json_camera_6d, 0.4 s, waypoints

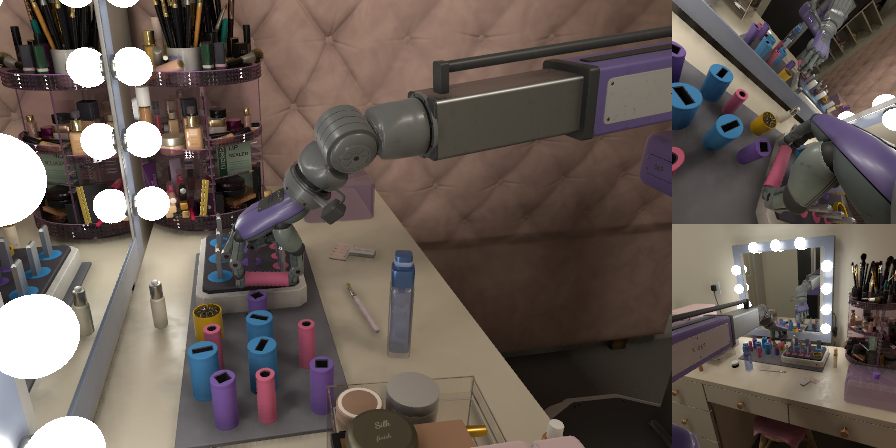R -99 73 757, 0 85 53, -100 0 0, 55, tips 15 12 122, 23 81 123, 6 82 123, -8 28 65, -17 31 57. Camera 447, 0 -92 -40
{"arm": {"position": [-0.099, 0.073, 0.757], "rotation": [0.001, 0.533, -0.846, -1.000, -0.001, -0.002], "gripper": 0.055, "thumb": [0.015, 0.012, 0.122], "index": [0.023, 0.081, 0.123], "middle": [0.006, 0.082, 0.123], "ring": [-0.008, 0.028, 0.065], "little": [-0.017, 0.031, 0.057]}}

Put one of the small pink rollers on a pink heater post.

{"arm": {"position": [-0.063, -0.002, 0.779], "rotation": [0.182, 0.529, -0.829, -0.983, 0.070, -0.170], "gripper": 0.040, "thumb": [0.016, 0.028, 0.120], "index": [0.023, 0.071, 0.123], "middle": [0.006, 0.072, 0.122], "ring": [-0.008, 0.029, 0.062], "little": [-0.016, 0.030, 0.058]}}
